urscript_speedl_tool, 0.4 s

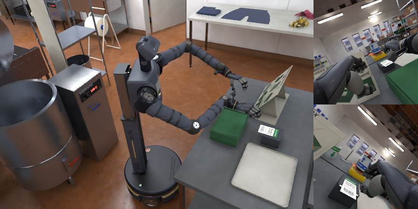R 557 1111 1177, 61 71 -36, 61 -71 -36, 26, tips 15 26 124, 21 67 125, 4 67 125, -13 68 121, -27 69 110. L 508 1078 1422, 25 79 -57, -67 56 48, 60, tips 15 -9 124, 21 -84 125, 4 -84 125, -12 -85 122, -27 -87 109. Base. Camera 2104, -5 63 77, 100 8 0

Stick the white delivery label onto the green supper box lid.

speedl(in_tool([-0.002, -0.077, 0.101, 0.00, 0.00, 0.00]), a=5) # right
rq_move(203) # right
set_thumb([0.000, 0.005, 0.000]) # right
set_index([0.000, -0.005, 0.001]) # right
set_middle([0.000, -0.005, 0.000]) # right
set_ring([0.000, -0.005, 0.000]) # right
set_little([0.000, -0.005, 0.000]) # right
speedl(in_tool([0.000, 0.000, 0.000, 0.00, 0.00, 0.00]), a=5) # left
rq_move(97) # left
set_thumb([0.000, 0.000, 0.000]) # left
set_index([0.000, 0.000, 0.000]) # left
set_middle([0.000, 0.000, 0.000]) # left
set_ring([0.000, 0.000, 0.000]) # left
set_little([0.000, 0.000, 0.000]) # left
set_base([0.000, 0.000, 0.000])
